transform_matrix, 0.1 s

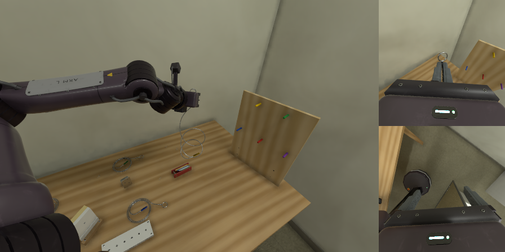R 342 -521 1259, 0 0 -100, 0 -100 0, 110. L 615 289 1181, 90 8 -44, 11 -99 6, 3. Base. Head 28 37. Camera 131 41 1462, 70 37 -61, 47 -88 0
right matrix: 1.000 -0.001 -0.002 0.342 -0.001 -1.000 0.001 -0.521 -0.002 -0.001 -1.000 1.259; gripper: 0.110
left matrix: 0.428 0.114 0.897 0.615 0.104 -0.992 0.077 0.289 0.898 0.060 -0.436 1.181; gripper: 0.003
base: 0.000 0.000 0.000
head: 0.489 0.647

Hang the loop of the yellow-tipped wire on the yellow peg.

right matrix: 1.000 -0.001 -0.001 0.343 -0.001 -1.000 0.001 -0.522 -0.001 -0.001 -1.000 1.259
left matrix: 0.356 -0.039 0.933 0.630 0.029 -0.998 -0.052 0.241 0.934 0.046 -0.355 1.178; gripper: 0.000
